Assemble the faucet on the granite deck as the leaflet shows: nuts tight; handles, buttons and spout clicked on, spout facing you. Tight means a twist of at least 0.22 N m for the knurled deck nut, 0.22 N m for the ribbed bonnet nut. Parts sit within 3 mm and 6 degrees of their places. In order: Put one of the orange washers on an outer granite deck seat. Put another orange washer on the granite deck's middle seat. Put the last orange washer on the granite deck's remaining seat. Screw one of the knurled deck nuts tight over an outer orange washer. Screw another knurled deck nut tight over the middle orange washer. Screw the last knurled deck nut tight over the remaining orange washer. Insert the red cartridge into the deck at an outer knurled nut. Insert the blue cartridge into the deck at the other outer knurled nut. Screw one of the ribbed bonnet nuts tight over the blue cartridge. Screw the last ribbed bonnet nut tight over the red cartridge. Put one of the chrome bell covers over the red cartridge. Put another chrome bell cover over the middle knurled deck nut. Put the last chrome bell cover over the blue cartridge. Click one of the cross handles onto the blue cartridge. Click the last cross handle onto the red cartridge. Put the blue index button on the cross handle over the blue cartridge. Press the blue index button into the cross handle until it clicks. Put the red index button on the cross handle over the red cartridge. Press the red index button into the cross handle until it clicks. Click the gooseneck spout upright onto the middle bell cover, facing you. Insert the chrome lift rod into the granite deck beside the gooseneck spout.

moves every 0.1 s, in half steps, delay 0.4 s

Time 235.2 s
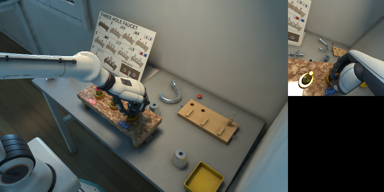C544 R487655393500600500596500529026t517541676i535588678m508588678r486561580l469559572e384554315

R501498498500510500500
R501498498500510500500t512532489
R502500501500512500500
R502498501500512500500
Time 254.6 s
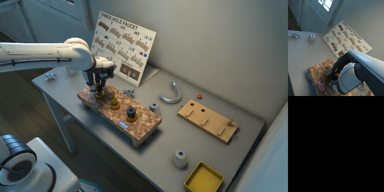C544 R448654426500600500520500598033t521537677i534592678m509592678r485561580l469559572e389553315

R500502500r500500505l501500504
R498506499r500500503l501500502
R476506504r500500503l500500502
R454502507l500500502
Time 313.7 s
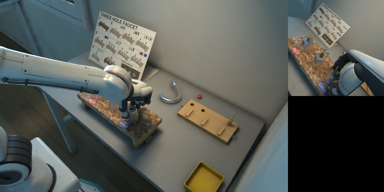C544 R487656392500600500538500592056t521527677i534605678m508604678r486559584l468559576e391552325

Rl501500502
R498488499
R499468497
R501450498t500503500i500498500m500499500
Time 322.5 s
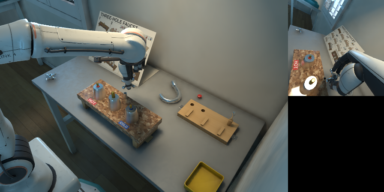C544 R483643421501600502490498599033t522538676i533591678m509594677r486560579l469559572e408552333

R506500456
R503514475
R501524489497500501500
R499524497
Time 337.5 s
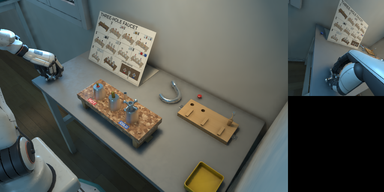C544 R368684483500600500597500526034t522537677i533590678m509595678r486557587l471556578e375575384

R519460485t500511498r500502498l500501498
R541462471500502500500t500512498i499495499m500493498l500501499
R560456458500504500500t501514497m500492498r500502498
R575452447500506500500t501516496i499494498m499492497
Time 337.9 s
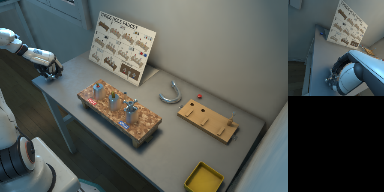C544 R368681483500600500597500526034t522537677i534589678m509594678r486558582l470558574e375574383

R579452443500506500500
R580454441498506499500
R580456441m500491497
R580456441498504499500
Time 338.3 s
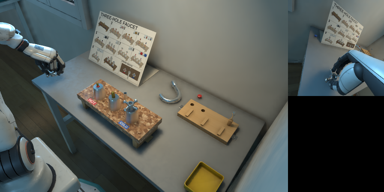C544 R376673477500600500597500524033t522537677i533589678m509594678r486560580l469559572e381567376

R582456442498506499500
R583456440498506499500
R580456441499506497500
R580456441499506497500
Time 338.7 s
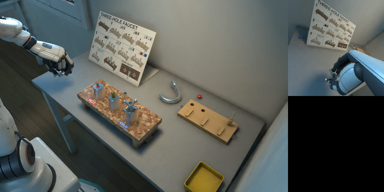C544 R393663465499600501598500520033t522538677i533589678m509594678r486561579l469559572e390558361

R582456442496506498500
R583456440496506498500
R583456440499506497500t499514497
R583456440499506497500
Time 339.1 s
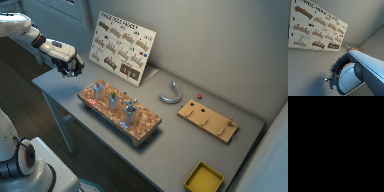C544 R411654452499600501599501517032t522538677i533589677m509594678r486561579l469559572e396553345

R583458440499506497500
R578462445
R569468449499504497500
R552480461
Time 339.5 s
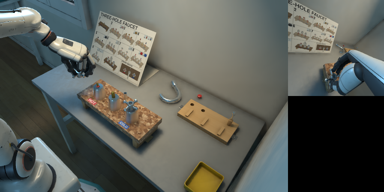C544 R429644440499600501599501513032t522538677i533589677m509594678r486561579l469559572e399551331

R536496476498504499500
R520512487
R509522495
R501518498
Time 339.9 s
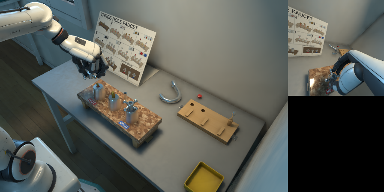C544 R445637428499600501599501510032t521537677i533589677m509594678r486561579l469559572e398552319

R500510500499500497500
Rt500515496i500496499
hold
hold
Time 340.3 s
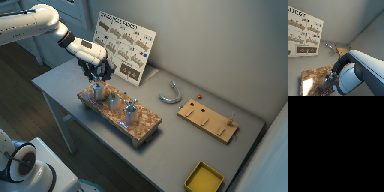C544 R450639425499600500600501508032t521537677i533589677m509594678r486561579l469559572e397552318

R500500500
R499504502
R496506503
R496508503
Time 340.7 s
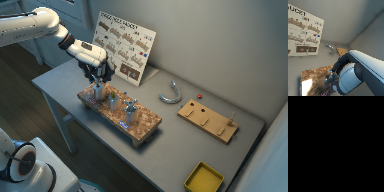C544 R450640425500600500600500508032t521538676i533589677m509594678r486561579l469559572e397552319

R499508502
R503510499
R501510498
R501510498
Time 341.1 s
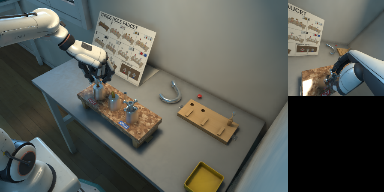C544 R450641425500600500600500509032t521538676i533589677m509594678r486561579l469559572e398552319

R501510498
R500510500
R500506500
R501504498
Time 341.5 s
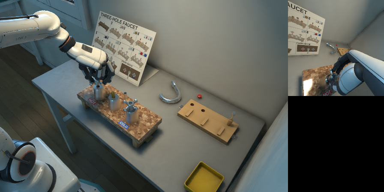C544 R450643426500600500600500508032t521538676i533589677m509594678r486561579l469559572e398552320

R501504498
hold
hold
Rt502517496i500494499m499489496
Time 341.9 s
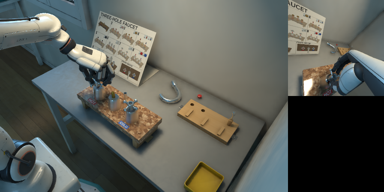C544 R450645426500600500600500508032t521538676i533589677m509594678r486561579l469559572e398552321

R500502500t503528492i499489497m498484493r500500501
R500504500t504536488i499485495m498480491
R500506500r499500500
R500508500t504536488
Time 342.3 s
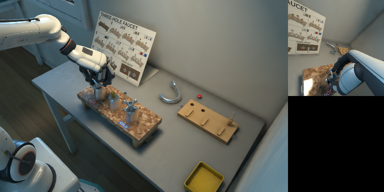C544 R450646426500600500600500509032t521538676i533589678m509594678r486561579l469559572e398552321

R500510500i499487496m499481493
R500514500
R500516500
R502518501
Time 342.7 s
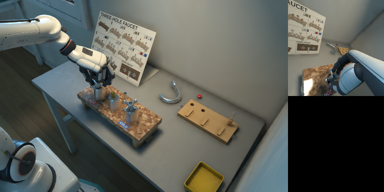C544 R450646426500600500600500509031t521538676i533587677m509593677r486561580l469559573e398552321

R502520501
R500522500i498485495m499483494r500501499
R500524500
R501528503
R502500501
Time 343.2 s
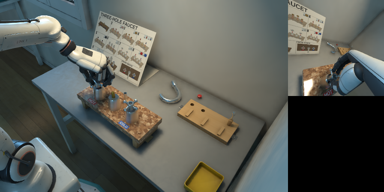C544 R450647426500600501600500509030t520538676i533587677m509593677r485561580l469559573e398552321

hold
hold
hold
hold
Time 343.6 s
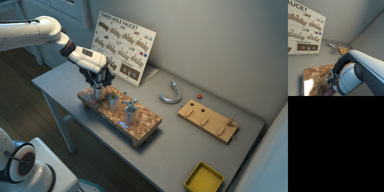C544 R450647426500600501600500508028t519539676i532585676m510593677r485561580l469559573e398552321

hold
R502496501
R502492501
R504492502
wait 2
R504494502t502518495i500494498m499491497
Rt500500499i500499500m500499500
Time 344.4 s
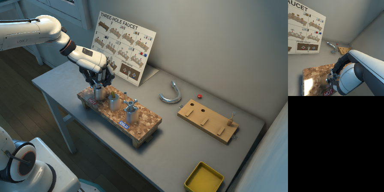C544 R449647425500600500600500509028t520539676i532585676m510593678r485561580l469559573e398552321

Rt500499500i500501500m500501500
R501496503t500499500i500502500m500502500
Rt500499500i500503500m500502500
Rt500499500i500504500m500503500
Rt500494500i502514501m499508499r500497504l501498503
Rt501495500i503517501m499506499r501496505l501496505
Rt501497500i503515501m499503500r500498508l501498507
Ri501504501r500499505
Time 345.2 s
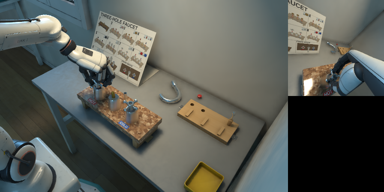C544 R450647426500600500600500508033t520536676i531586676m511596678r485561580l469559573e398552321

R501486498i500498501r500500503l501500503
R501464498i499500500r500500506l501499505
R501446498498498499500t500504501i500496500m500495500
R498442499497492496500i500495500r500500504l500500503
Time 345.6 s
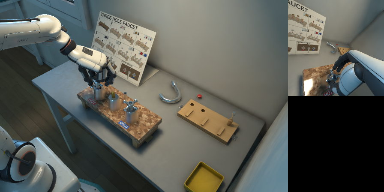C544 R450646426500600500600500508050t521531676i534603677m510602678r486557586l469556578e398552321

R494450513495488496500t500504500m500495500
R490466531494486495500t500505500i500495500m500495500
R480484559493482492500t501504499i500498499m499498499
R472494584492476489500t501516496i499492498m499493497r500500497l500501497
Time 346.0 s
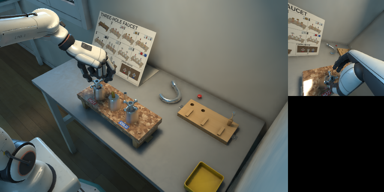C544 R450640426500600500600500509048t521532676i533602678m509601678r486557593l470555584e398552319

R465502599492472489500t500501500i500499500m500499500r499500500l501500500
R462506604492470489500t501509498i500495499m500495499r500500498l501500498
R463510602494472490500t500494502i501501501m500502502r500500502l500500501
R465510603496472489500t500504500i500498500m500498500r500500499l500500499
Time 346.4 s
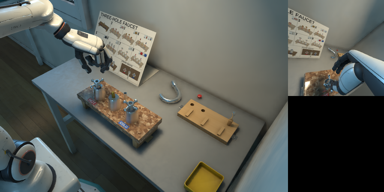C544 R447632433506600496598495520036t521538677i534595678m509594678r486557594l470555585e399551323

R466512601496470489500t499494502i500502501m500503501r500500502l500500502
R464512600495470491500r500500501
R465512599495470491500
R466510601498470490500t500498500
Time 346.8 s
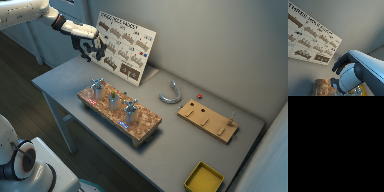C544 R440633455516598490591490541023t522546675i534591677m509590677r486557592l470556583e400552341

R463510602498470490500
R463510602498470490500
R464512600498472490500
R465512599498472490500
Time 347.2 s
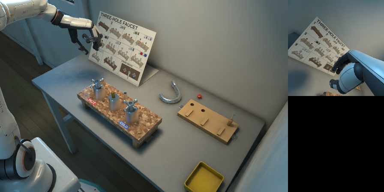C544 R433635477526596489579486560031t521540677i534593678m509593678r486557594l470555585e398557359

R467512600497470492500
R466510601497470492500
R465512599498470490500
R465516599500470491500
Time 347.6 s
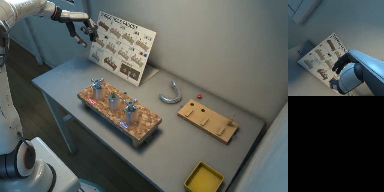C544 R425638500535593491563483576032t521540677i534593678m509593678r486557594l470555585e395565375

R467524595500472491500
R469532592500472491500
R472544584497472492500
R477560574498474490500
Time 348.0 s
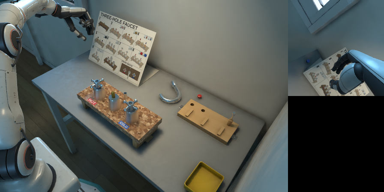C544 R417641522544590495544484588032t521540677i534593678m509593678r486557594l470555585e392578391

R482578556498474490500
R488592530500472491500
R497592512500474491500
R500584500499476493500
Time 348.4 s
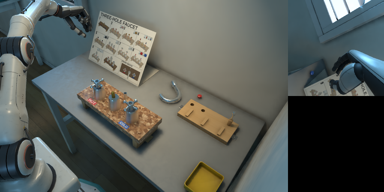C544 R410648542550587500524486596032t521540677i534593678m509593678r486557594l470555585e389598406

R501568498498482495500
R502546496499488497500
R502526496
R502510496
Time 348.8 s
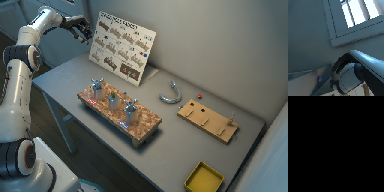C544 R408667551556582507505488599032t521540677i534593678m509593678r486557594l470555585e389606410

R502502496
hold
hold
R501498498
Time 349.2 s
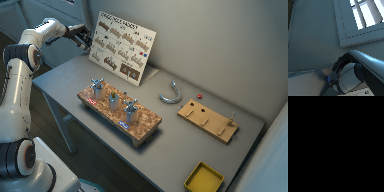C544 R408678551558581512495489599032t521540677i534593678m509593678r486557594l470555585e390605410

hold
hold
hold
hold
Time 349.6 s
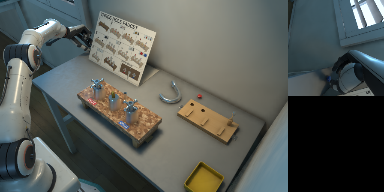C544 R408679551557581512495489599032t521540677i534593678m509593678r486557594l470555585e390605409

hold
R500496496
hold
R499496497
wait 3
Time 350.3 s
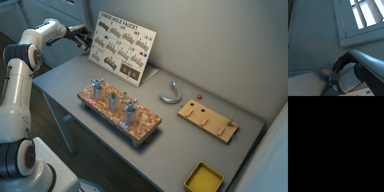C544 R408679551557581512495489599032t521540677i534593678m509593678r486557594l470555585e390605410

R504498495500504504500
R510498494499508506500
R512498493500510509500
R511500492500510509500
R511498492500510509500
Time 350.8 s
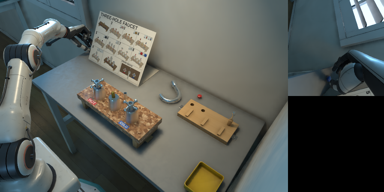C544 R408679551557581512495489599032t521540677i534593678m509593678r486557594l470555585e390605410

R510500494497510510500
R512498495498510508500
R507504495500506504500
R502508496
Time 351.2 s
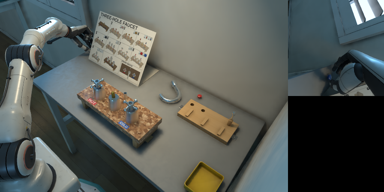C544 R410679550553584508502489599032t521540677i534593678m509593678r486557594l470555585e391606410

R501508498
R501508498
R502506496500500500500
R500506496
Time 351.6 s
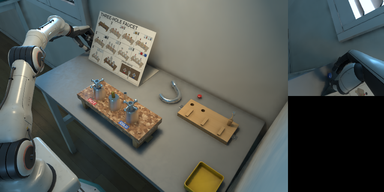C544 R412680549548587504509491599032t521540677i534593678m509593678r486557594l470555585e392608411

R499502497
R499504497
R501504498
R502504496
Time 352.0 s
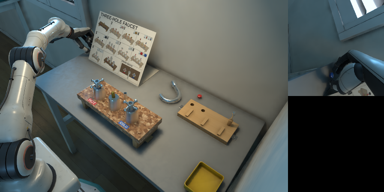C544 R412683549548587503509491599032t521540677i534593678m509593678r486557594l470555585e392609411

R502504496
R502506496i500501500
R502496496
hold
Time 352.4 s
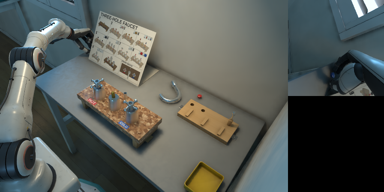C544 R411684549548587504509491599032t521540677i533592678m509593678r486557594l470555585e392609411

Ri501501501
R499498497
R499498497
Ri500501500
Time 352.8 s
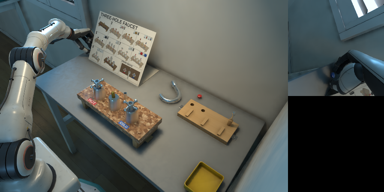C544 R412684549548587504509491599032t521540677i533593678m509593678r486557594l470555585e392609411

Rt500505500i500494500m500496500
hold
Rt500505500i500493500m500495500
Rt500504500i500493499m500495500
Rt500504500i500493499m500495500
Rt500504500i500493500m500495500
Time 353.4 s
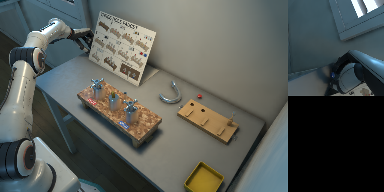C544 R412684549548587504509491599027t521542677i534591679m509591678r486557594l470555585e392609411

Rt500499500i500499500m500495500
Rm500495500
Rm500495500
Rm500495500
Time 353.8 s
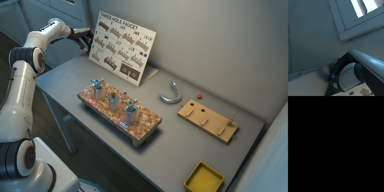C544 R411684549548587504509490599016t521546677i534584678m509585678r486557594l470555585e392609411

Rt501501500m500495500
Rt501504499i499497499m500500499
Rt501508499i499495499m500499499r500500498l501500498
Rt501511497i499493498m500498498r500500496l501500496
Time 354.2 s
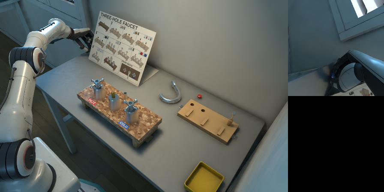C544 R411684549548587504509490599015t521545677i534584678m509578678r486557594l470555585e392609411

Rt501510497r500500496
Rt502510497i499492498m500497499r500500496l501501496
Rr500500496l501501496
Rt503508498m500499500r500500496
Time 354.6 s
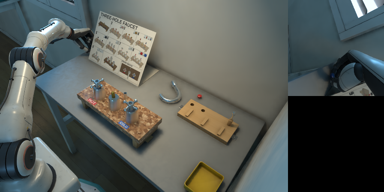C544 R411684549548587504509490599010t521548677i534584679m509575677r486557593l470556584e392609411

Rr500501496l500501497
R496502489r500501496l500501497
R486502478
R476502468t503509498i498491497r499501497l500501497
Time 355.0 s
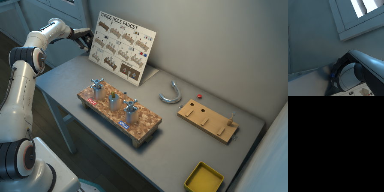C544 R412684549548587504509490599007t520549676i534584679m509572676r486557587l470557578e392609411

R469502463
R466500461r499502498l500501498
R467500459
R468500460
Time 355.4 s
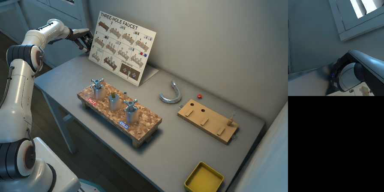C544 R410684547548587504509490599007t520549676i534584679m509572676r486558583l470558575e392606410

R467500462r500502498
R469500463
R476500468
R482500478t502505499i499495499r499500500
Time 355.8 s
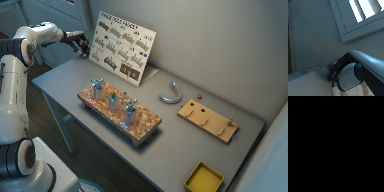C544 R403684539548587504509490599007t520549676i534584679m509572676r486560580l469559573e389597405

R493500488t500501500i500499500r500499500
Rt500499500i500501500m500501500
Rt500498500i500501500m500502500
Ri500502499m500503500
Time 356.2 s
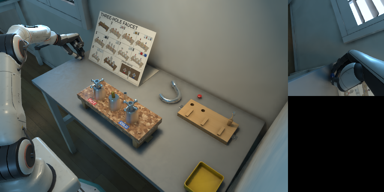C544 R397684532548587504509490599007t520549676i534584679m509572676r486561579l469559572e386591401

Rt500498500i500503500m500503500
Rt501493500i500508499m500513501r500498503l500499502
Rt501491500i500511500m500517502r500498509l501497508
R501498498t501495500i500510499m500514502l500499506
